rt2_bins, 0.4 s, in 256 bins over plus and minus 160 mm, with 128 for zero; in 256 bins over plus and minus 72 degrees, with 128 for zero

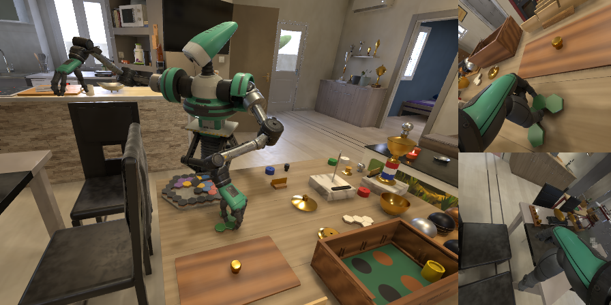R 465 -452 370, 0 0 -100, 100 0 0, 96, tips 15 -12 123, 21 106 124, 4 106 125, -13 107 122, -28 104 102. L 597 349 18, 0 0 -100, -34 -94 0, 17, tips 15 -24 124, 16 -69 125, 7 -44 67, -10 -40 60, -21 -40 54. Base. Camera 1154 514 551, -86 -29 -41, -34 94 5

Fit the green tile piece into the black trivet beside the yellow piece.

0 128 128 128 128 128 128 0 128 128 128 128 128 128 128 128 128 128 128 128 128 128 128 123 116 150 128 128 111 248 128 128 128 128 128 128 128 128 125 128 127 126 128 127 126 128 128 128
